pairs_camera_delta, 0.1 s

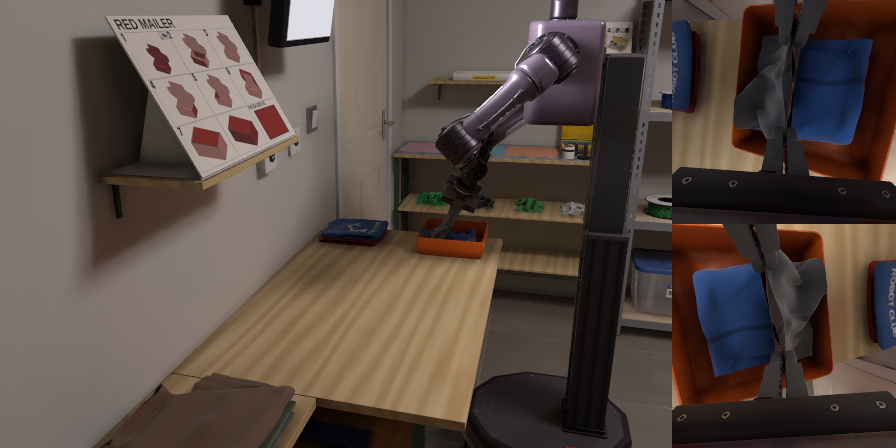R 394 -39 2082, -36 91 23, -89 -40 22, 4. L 365 -5 1982, -25 79 56, 92 38 -13, 2. Base. Camera 1512, -2 -95 -32

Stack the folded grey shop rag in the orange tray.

R: position x=+17 y=+15 z=-1 rotation rx=-0.1 ry=+0.0 rz=+0.0 grip=-4 | L: position x=+17 y=+15 z=-1 rotation rx=+0.0 ry=+0.1 rz=+0.0 grip=-2 | base forward=+0 left=+0 turn_left=+0.0
